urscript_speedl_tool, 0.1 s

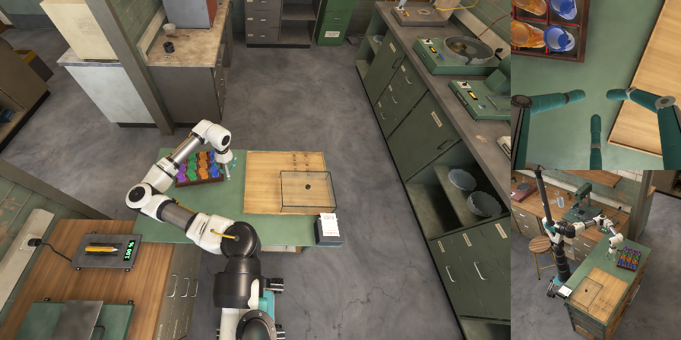R -145 924 552, 0 100 0, 97 0 -24, 35, tips 0 -24 200, 20 12 200, -21 12 200. Base. Head -88 58. Camera 1079, 0 85 52, 100 0 0

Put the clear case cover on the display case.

speedl(in_tool([0.027, 0.230, -0.007, 0.00, 0.00, 0.00]), a=5)
rq_move(203)
set_thumb([0.000, 0.000, 0.000])
set_index([0.000, 0.000, 0.000])
set_middle([0.000, 0.000, 0.000])
set_base([0.000, 0.000, 0.00])
set_head([0.00, 0.00])
